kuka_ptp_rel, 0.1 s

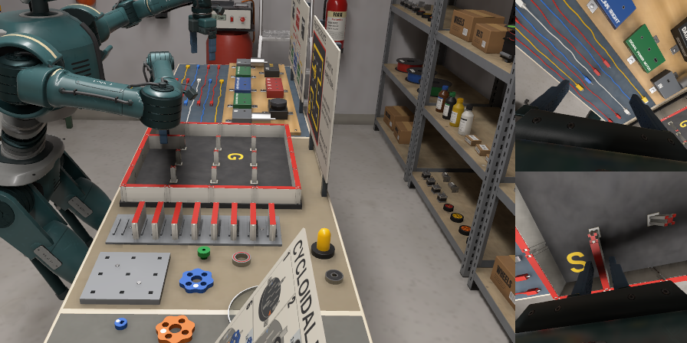R joints 82 12 -88 115 -97 93 -78, 309 26 897, 0 0 -100, 0 -100 0, 29. L joints 99 81 -80 103 -84 109 -122, 386 438 1037, 0 0 -100, 57 -82 0, 110. Torso joints 356. Base. Camera 532 -1289 1448, 3 89 -45, 100 -2 3

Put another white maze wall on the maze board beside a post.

R: PTP_REL {A1 1.03, A2 0.60, A3 1.33, A4 0.58, A5 1.60, A6 0.91, A7 0.74}
